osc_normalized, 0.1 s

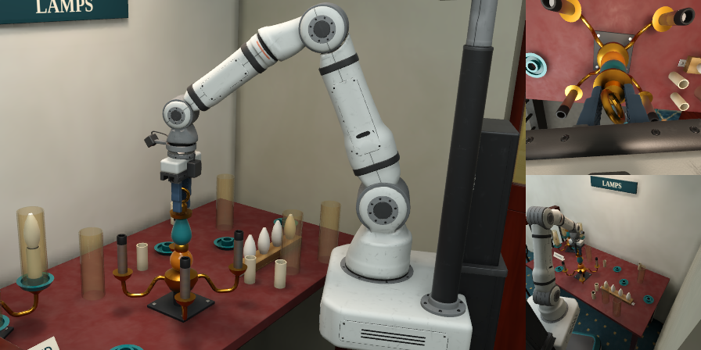R 526 -4 269, 0 0 -100, -23 -97 1, 28. Camera 92 1384 809, 16 -94 -30, -98 -18 4

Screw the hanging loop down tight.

[0.000, 0.000, 0.000, 0.000, 0.001, -0.288, 0.67]
